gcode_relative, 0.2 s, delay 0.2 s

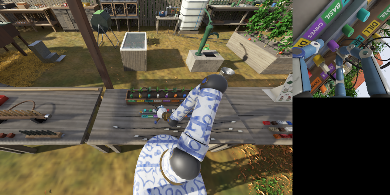R 484 55 77, 74 32 -59, 52 29 80, 34, tips 0 -52 147, 11 -2 141, -12 1 142. Base. Head 0 51. Camera 15 151 826, 63 0 -78, 0 -100 0

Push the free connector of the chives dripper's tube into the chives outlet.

G91 G1 X0.9 Y0.2 Z1.0 A0.0 B0.0 C0.0 S33.2
